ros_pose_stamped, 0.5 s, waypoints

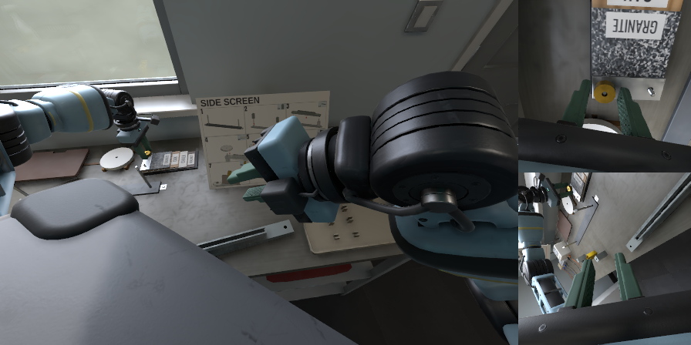R 313 138 328, -1 74 -67, 0 -67 -74, 26. L 445 681 47, 0 0 -100, -88 -48 0, 34. Base. Head 29 49. Camera 172 37 554, 58 31 -75, 48 -88 0
right_pose: {position: {x: 0.3127, y: 0.1384, z: 0.3281}, orientation: {x: -0.913, y: 0.000, z: 0.004, w: 0.407}}
right_gripper: {position: 0.0261}
left_pose: {position: {x: 0.4451, y: 0.6808, z: 0.0472}, orientation: {x: -0.860, y: 0.510, z: -0.001, w: 0.002}}
left_gripper: {position: 0.0342}
base: {forward: 0.0000, left: 0.0000, turn_left: 0.000}
head: {pan: 0.498, tilt: 0.851}

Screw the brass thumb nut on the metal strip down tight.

right_pose: {position: {x: 0.3128, y: 0.1383, z: 0.3276}, orientation: {x: -0.913, y: 0.000, z: 0.005, w: 0.407}}
right_gripper: {position: 0.0270}
left_pose: {position: {x: 0.4450, y: 0.6805, z: 0.0468}, orientation: {x: -0.998, y: 0.068, z: -0.003, w: -0.002}}
base: {forward: -0.0002, left: 0.0000, turn_left: 0.000}
